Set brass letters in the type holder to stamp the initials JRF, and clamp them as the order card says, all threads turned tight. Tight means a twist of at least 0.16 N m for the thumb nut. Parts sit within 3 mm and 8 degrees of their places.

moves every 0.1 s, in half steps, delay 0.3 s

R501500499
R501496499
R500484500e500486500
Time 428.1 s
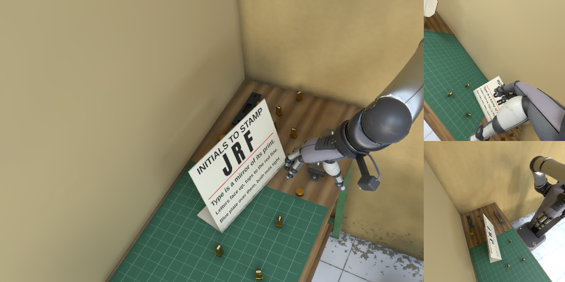C548 R523668373500600500408500540081t513490603i518589604m503590605r489590602e597632419

R500470500e500470500
R500454497e500456500
R500444497e500450497
R500438497e500448497
R501444499e501448499
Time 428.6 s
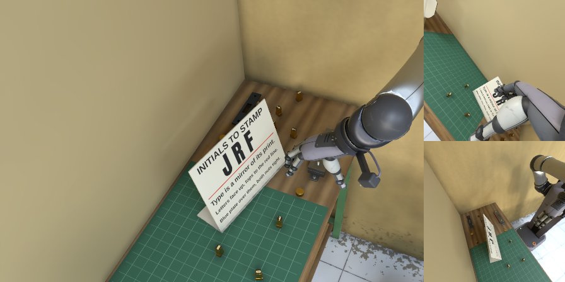C548 R523665373500600500408500540081t513490603i518589604m503590605r489590602e597630419

R501448499e500450500
R501452499e500452500
R501452499e500452500
R500450497e500452500
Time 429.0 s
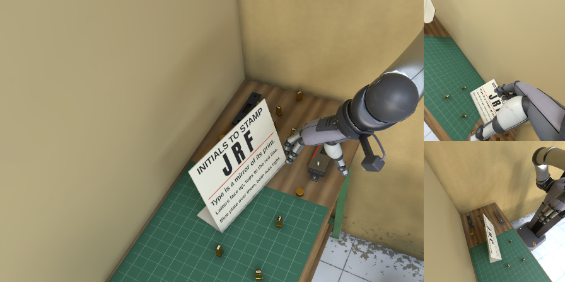C548 R523655373500600500409500540081t513490603i518589604m503590605r489590602e597621418

R499452499e500452500
R499454499e500452500
R501454499e500452500
R501452499e500452500
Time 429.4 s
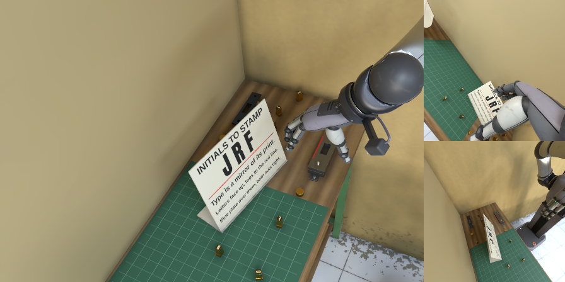C548 R523646373500600500409500540081t513490603i518589604m503590605r489590602e597612418

R501460499e500454503
R501474499e498464504
hold
R500496500
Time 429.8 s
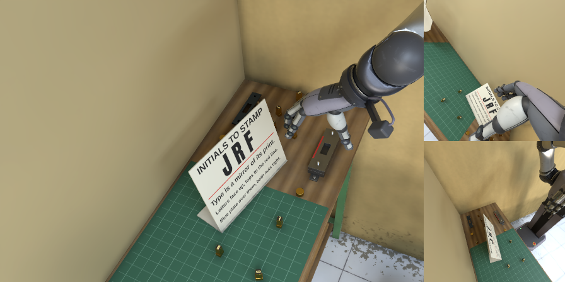C548 R523637373500600500408500540081t513490603i518589604m503590605r489590602e597603418

hold
hold
hold
hold
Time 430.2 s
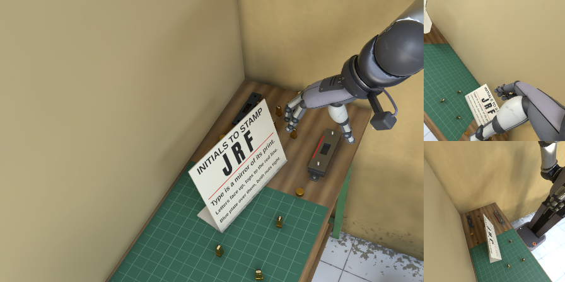C548 R523634373500600500408500540081t513490603i518589604m503590605r489590602e597599419

Ri499500500m500496500r500499500
Ri498500500m500476497r500485501
Ri496500500m501455480r501459492
Ri496500500m502456466r502448467
Rm501474463r502463457
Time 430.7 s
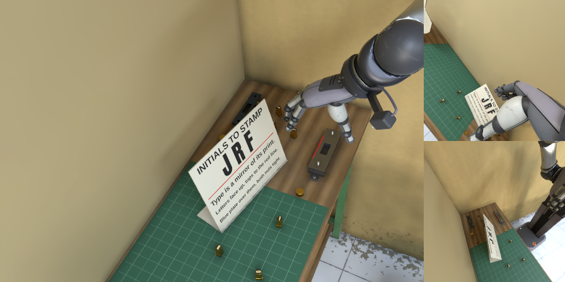C548 R523634373500600500408500540081t513490603i517589604m503587605r489589602e597599419

Rm501491476r502485467
hold
Rr500499494
R499500499t500503501i500497501r500501495
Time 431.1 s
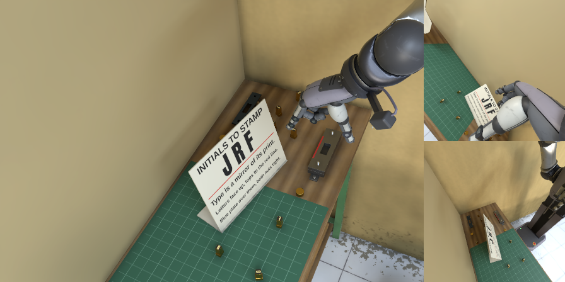C548 R523634373500600500408500540061t513490603i513588604m505538569r491534567e597599419

R497518503t500511501i500488501
R494540511t500511501i500488501
R489570521t500513500i500490500
R484592528500498500500t500511500i500490500
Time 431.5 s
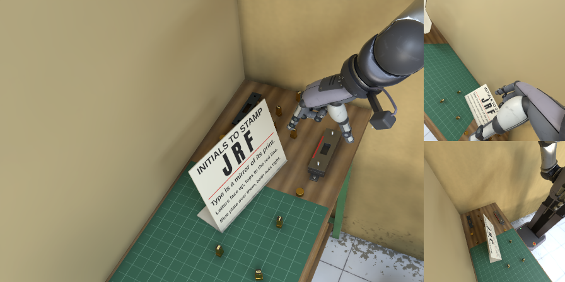C548 R523634373500600500408500540058t513491604i513586605m505537563r492534556e597599419

R481614533t500504500i499500500
R480626537t500510500i500490499m500500499r500500499
R478634539500498500500t500501500i500500499r500499500
R478636539t500503500i500497500
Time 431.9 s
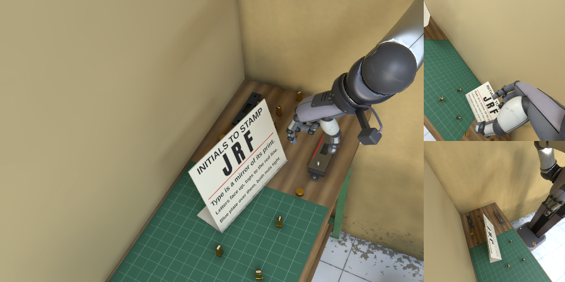C548 R521648377500600500408500540034t513507605i513570606m505537563r492534555e595601423

R479636540500496500500t500508499i500491499
R479636540t501523496i502475495m500500498r500500498
R479636540t499500500i500501500m500500501r500501500
R478636539500498500500t500493501m500500501r500500501
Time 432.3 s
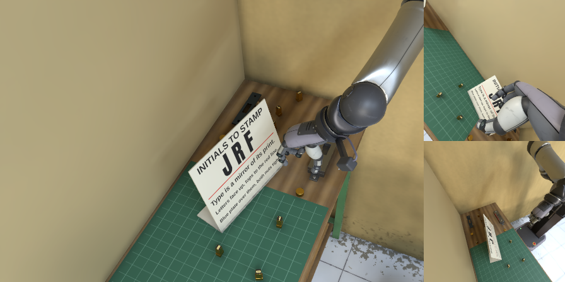C548 R517672384500600500408500539029t513511605i513568605m505537562r492533555e591609428

R480634537
R480634537501498501500
R481636539501498501500
R480636537
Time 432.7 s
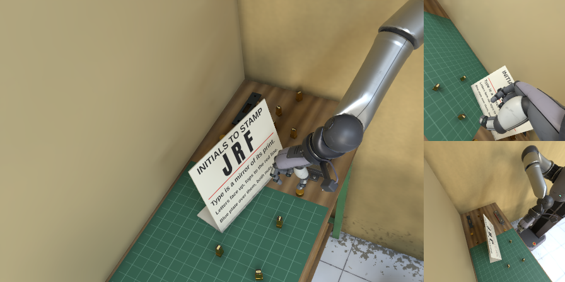C548 R513697392500600500407500537023t513515605i513564605m505537562r492534555e584619431

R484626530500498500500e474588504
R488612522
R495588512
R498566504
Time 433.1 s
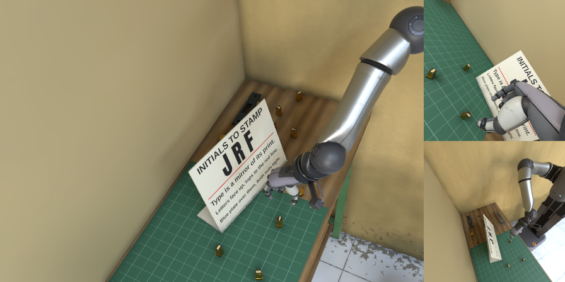C548 R509722399500600500407500536027t513512605i513566605m505537562r492533556e578633432

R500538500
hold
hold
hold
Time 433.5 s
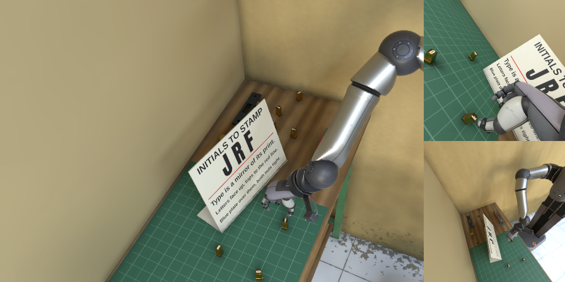C548 R508738401501600500407500536027t513512605i513566605m505537562r492533556e575646431

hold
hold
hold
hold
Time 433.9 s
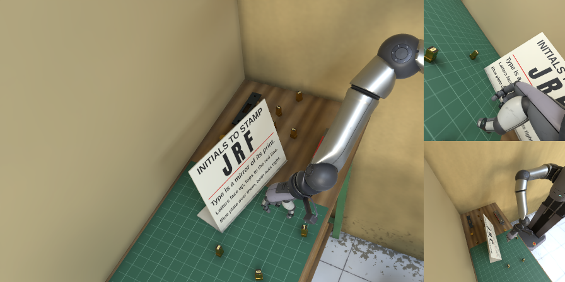C548 R507739401500600500407500536027t513512605i513566605m505537562r492533556e574647431

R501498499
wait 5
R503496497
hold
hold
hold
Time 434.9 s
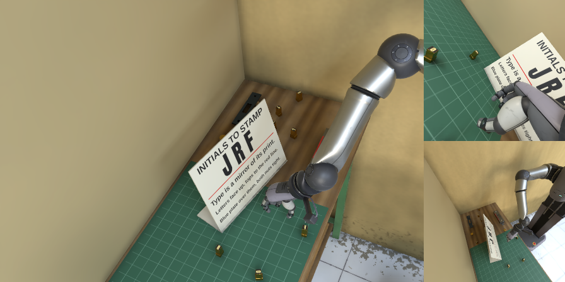C548 R508739401500600500407500536027t513512605i513566605m505537562r492533556e574647431

R518500490
R535500479500498500500
R557498468
R569498463500496500500
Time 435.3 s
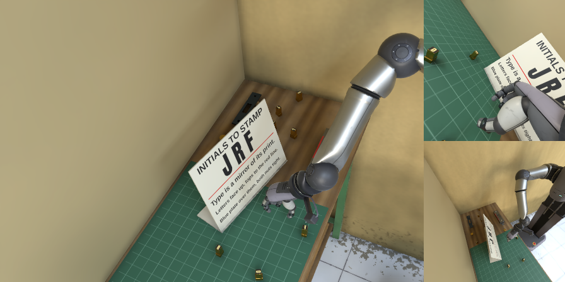C548 R508739401500600500407500536027t513512605i513566605m505537562r492533556e574647431

R566498465
R551500473
R531500483
hold
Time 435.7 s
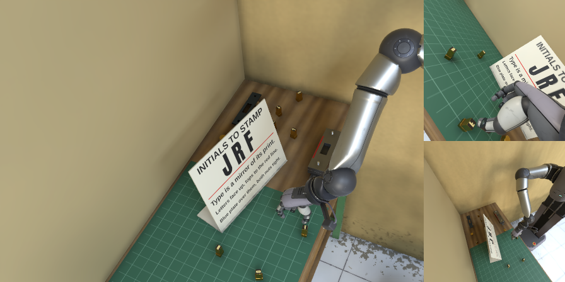C548 R518739396500600500406500534027t513512605i513566605m505537562r492533556e575645432

hold
hold
hold
hold
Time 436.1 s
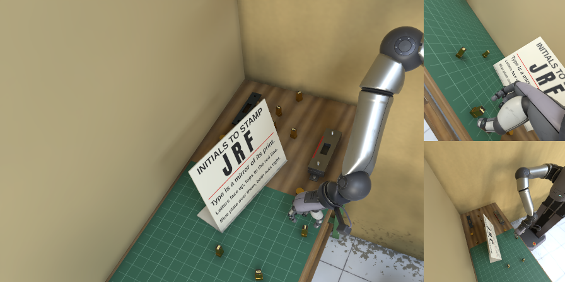C548 R523739393500600500406500534027t513512605i513566605m505537562r492533556e575644432

hold
R500506497t500507500i500495500
R500516497501502501500
R501528499t500507500i500495500e496528498
R501534499t500506500i500495500
R500528500500500500500t500505500i500495500
R500516500t500505500i500495500
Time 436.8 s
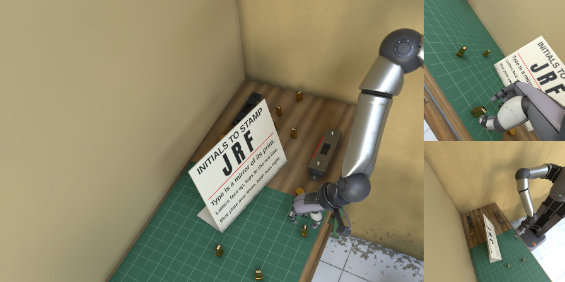C548 R523741393500600500406500534019t513518605i513562605m505537562r492533556e575645432

R501506499t500505500i500495500
Rt499505500i500495500
Rt499506500i500494500
Rt500506500i501494500
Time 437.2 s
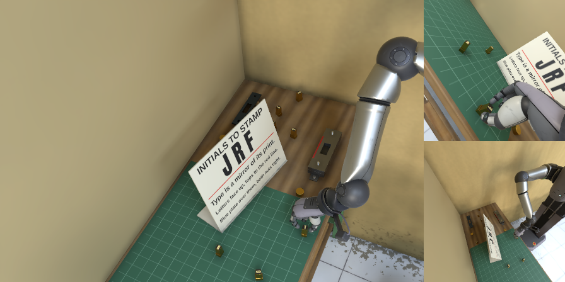C548 R523746393500600500406500534010t513524605i513557605m505537562r492533556e574650431

Rt500506500i500494500
Rt500504499i500497499
Rt501508497i501493497m500500498r500500498
Ri501492497m500500497
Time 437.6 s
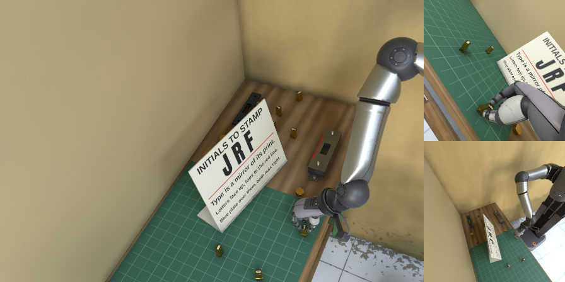C548 R523746393500600500406500534003t512529605i513552606m505537562r492533556e574650431

Rt501510497i502490497r500500497
R501496499m500500497
R501476499r500500498
R503450503500498500500m500500497r500500498
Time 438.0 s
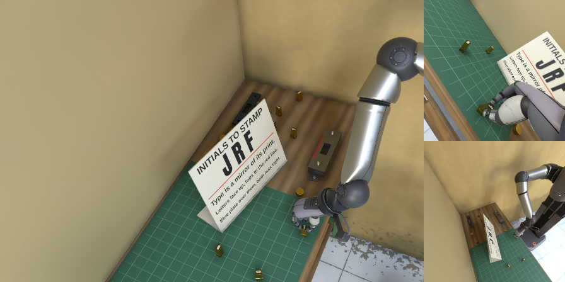C548 R523746393500600500406500534002t512530605i513551605m505537560r492533554e574650431

R507424520500486500500
R516412542500470500500m500500497r500500498
R527426575500448500500e577424579
R537450598500432500500e596442591
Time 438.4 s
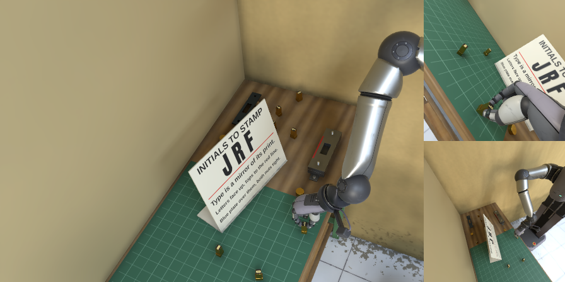C548 R523740394500600500406500533001t512530605i514550606m505537557r492533551e575647432

R544476614499422499500m500500499r500501499e599456583
R545490618499418499500
R543496617500418500500
R543498617500418500500
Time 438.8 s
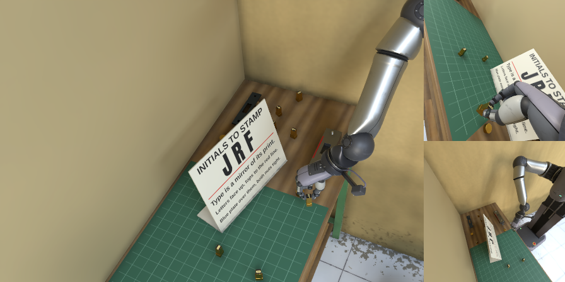C548 R528729408500600500400500500001t512530605i514550606m505537555r492533550e587634445

R545498616500418500500t502510497r499501499
R545500616501418499500
R544508611501422499500
R540518601500428497500e492544512
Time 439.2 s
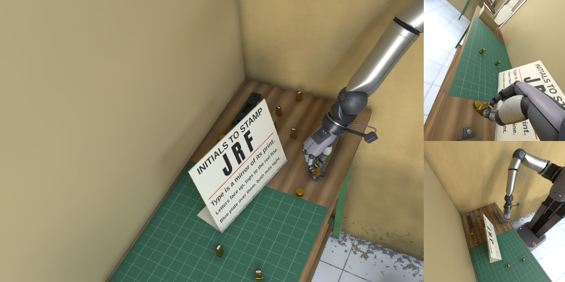C548 R536728430499600500413499451001t512530605i514550606m505537554r492534549e601628453

R530530572500448497500
R516534539500470497500
R508526512500488500500
R503512500500496500500
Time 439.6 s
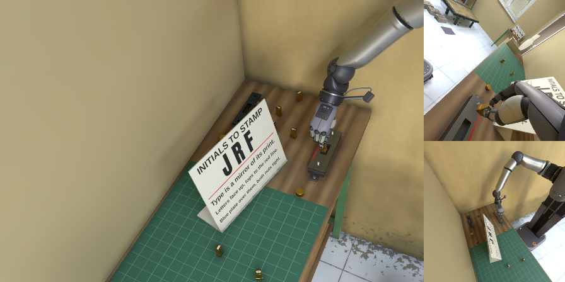C548 R543730451499600500445500416002t513530605i514550606m505537554r491535548e603632457

hold
hold
hold
hold
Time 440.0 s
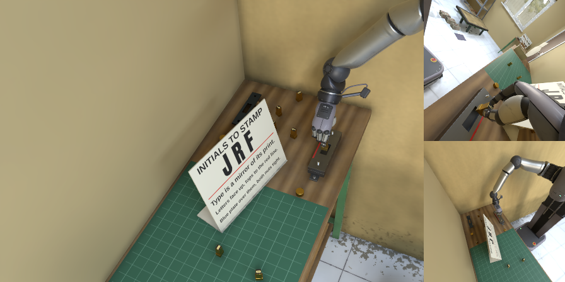C548 R545735454500600500453500412001t513530605i514550606m505537554r491535548e601638457

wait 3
R501502501499502501500
R503508503497502503500
R503516503497502503500
R500520500
R500518497
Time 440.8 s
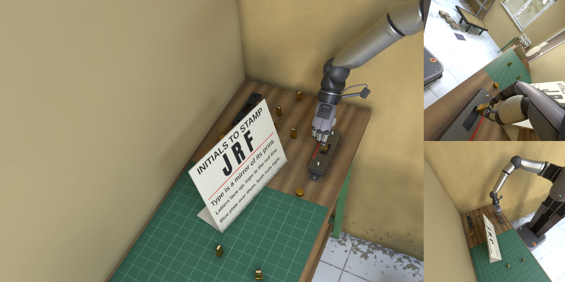C548 R545735454499600500452499412001t513530605i514550606m505537554r491535548e601638457

R500514497
R499510496
R499510496
R499510496
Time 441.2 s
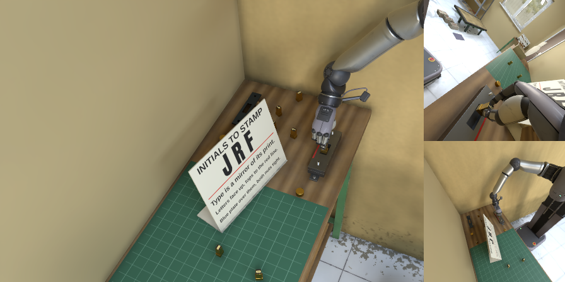C548 R545739454499600498452498412001t513530605i514550606m505537554r491535548e601641458

R499508496
R500506494
hold
R500498497
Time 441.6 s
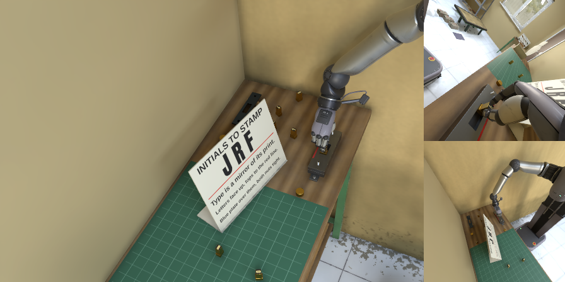C548 R545741454499600498452498412001t513530605i514550606m505537554r491535548e600643458

hold
hold
hold
hold
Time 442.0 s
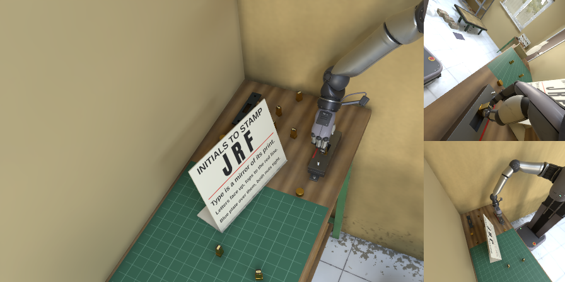C548 R544742454498600498452498412002t513530605i514550606m505537554r491535548e600644458

R501500499t501505499i500496499
Rt501500500i500499500
R501498499t500498500i500501500
R500494497t500497500i500503500
R500482497t500497500i500504500
R500466497t500492500i500507500m500500502r500499502
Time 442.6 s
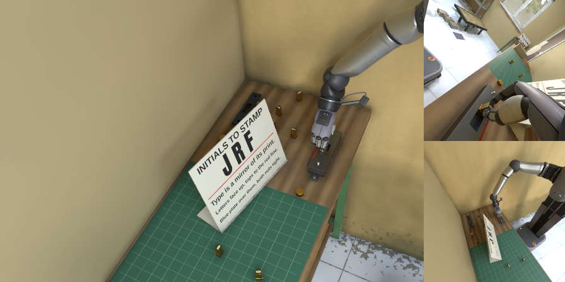C548 R544742454498600498452498412003t513529605i513551606m505537554r491535548e600644458

R503444497t500485499i500514499r500499504
R502432496i499511499m500500505r500499505
R501440499m500500505r501499504
R500460497m500500505r501500503
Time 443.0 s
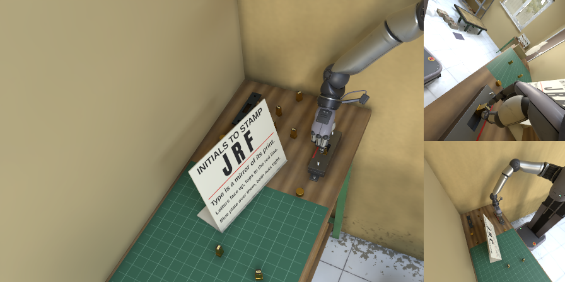C548 R544739454498600499452498412009t513525605i514556606m505537555r491535549e601642458

R501480499
hold
Rm500500501r500500501
R500498497
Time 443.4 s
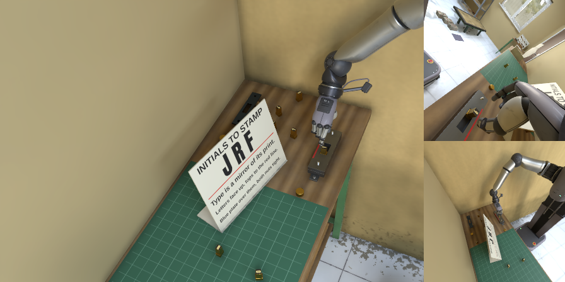C548 R544729454498600499452498412027t513512604i513566605m505537560r492534554e603634458

hold
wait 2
R503498506501512499500
R504498513503526497500
R507498526503542497500
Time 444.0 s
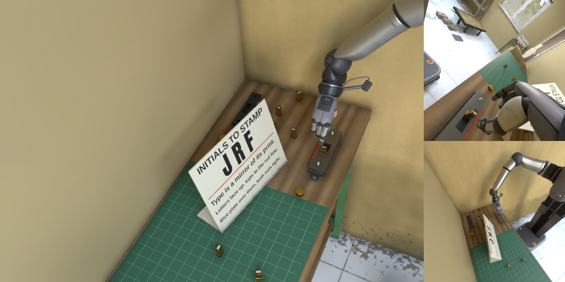C548 R545728454498600498452498412028t513511604i513566605m505537562r492534555e604634458

R510498534501554499500
R512498543501568499500
R512498549500576500500
R513498550500582500500
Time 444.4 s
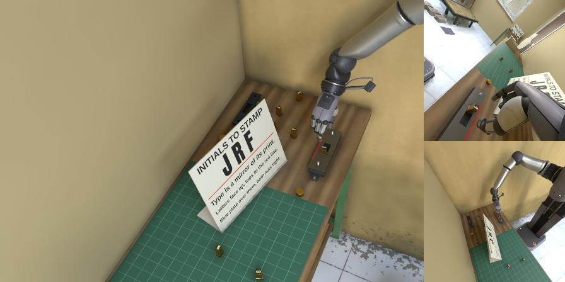C548 R545728457500600500437500422028t513511604i513566605m505537562r492534555e606632458

R513498550500580500500
R512498546500574500500
R509498540500562500500
R508498530501548499500
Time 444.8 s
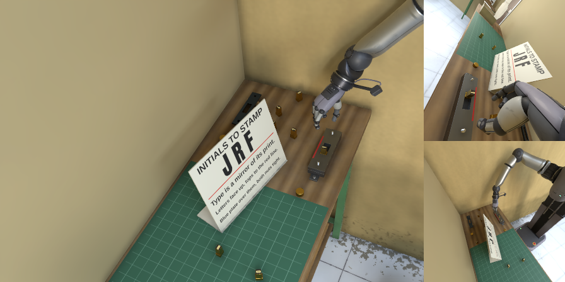C548 R547728466500600500408500460028t513511604i513566605m505537562r492534555e614630461

R506498522501536499500
R502498511
R500498503501508501500
hold
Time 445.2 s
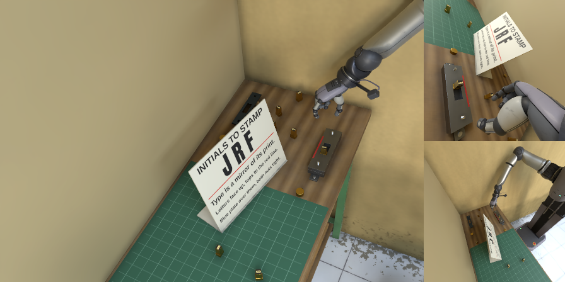C548 R549728474500600500400500497028t513511604i513566605m505537562r492534555e618628462

hold
R500498497500500500500
B501500500
B507504498
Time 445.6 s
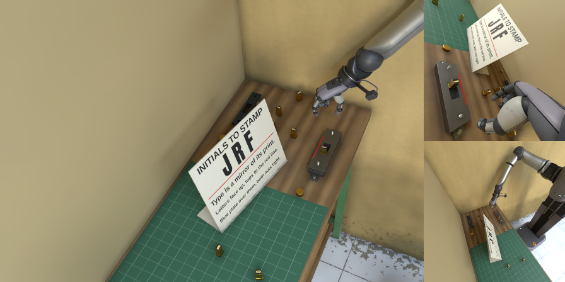C548 R549728475500600500400500503028t513511604i513566605m505537562r492534555e619628462

B519510495
B532516492
B542521490
B549524488
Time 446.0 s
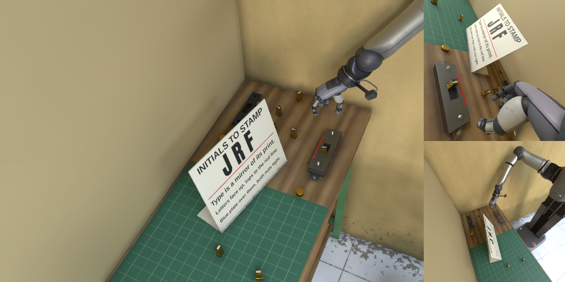C548 R548728475499600500400499504028t513511604i513566605m505537562r492534555e618628462

B552525487
B550525487
B543522489
R504498499 B534517491
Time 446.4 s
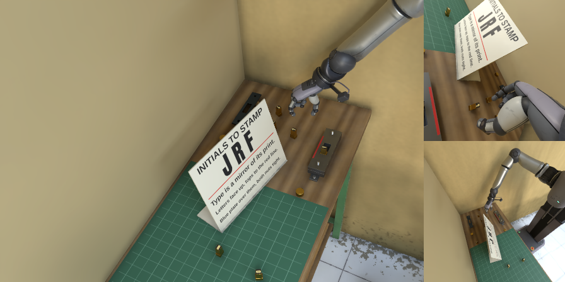C548 R530728477500600500400500507028t513511604i513566605m505537562r492534555e602628462

B523511494
B510505497
hold
hold
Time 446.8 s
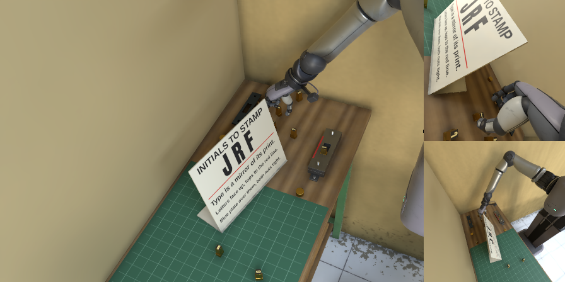C548 R513728480500600500401500510028t513511604i513566605m505537562r492534555e584628462

hold
hold
hold
hold
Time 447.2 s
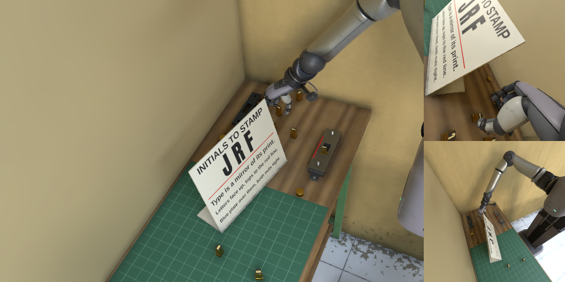C548 R514728480500600500401500510028t513511604i513566605m505537562r492534555e582628462

hold
R510498496500512500500
R517498494500524500500
R530498492500540500500
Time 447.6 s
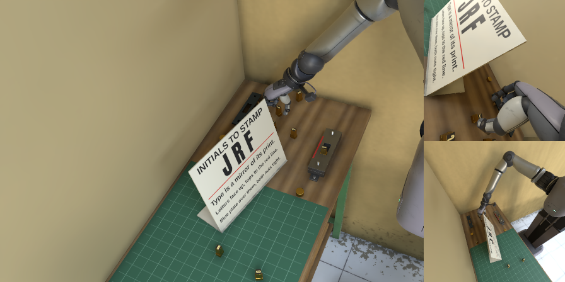C548 R513728480500600500401500510028t513511604i513566605m505537562r492534555e582628462

R539498491500552500500
R548500488500566500500
R552508486500570500500
R542532488500558500500
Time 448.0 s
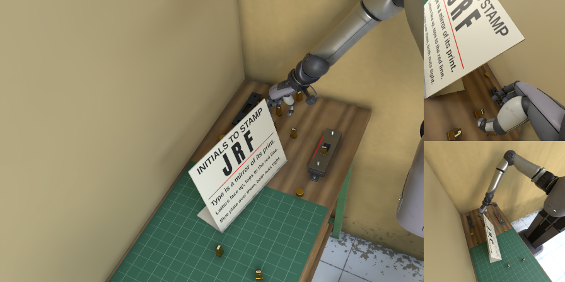C548 R517728479500600500404500527028t513511604i513566605m505537562r492534555e585628463

R530554492501540499500
R515560495501522499500
R506548497
R500528497
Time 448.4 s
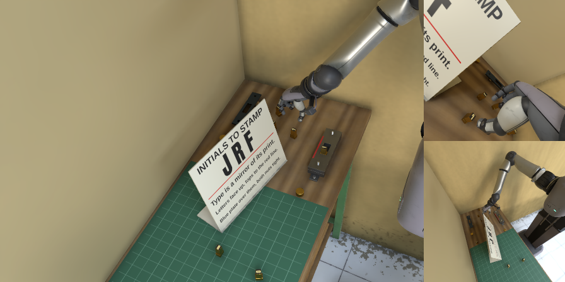C548 R525732477499600500422500562028t513511604i513566605m505537562r492534555e594631465

hold
hold
hold
hold
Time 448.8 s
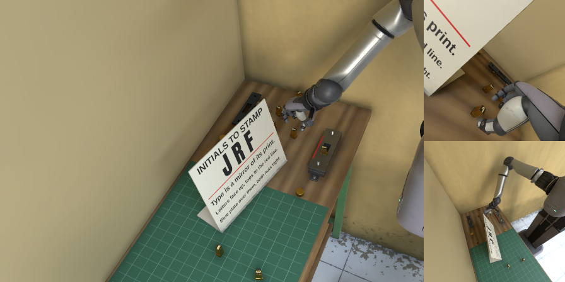C548 R526740477500600500426500567028t513511604i513566605m505537562r492534555e593639467

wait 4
R500506500t500505500i500495500
R500514500e500516503
R500524500t500505500i500495500e499524504
R499530499t500504500i500496500
R499524499t500504500i500496500
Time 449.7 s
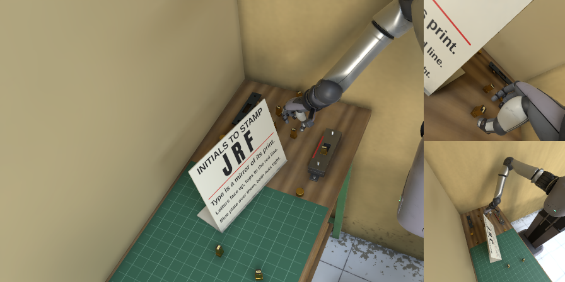C548 R526741477500600500426500567024t513514604i513564605m505537562r492534555e593640467

R499514499t499504500i500496500
R499506499t499504500i500496500
Rt500504500i500496500
Rt500504500i500496500
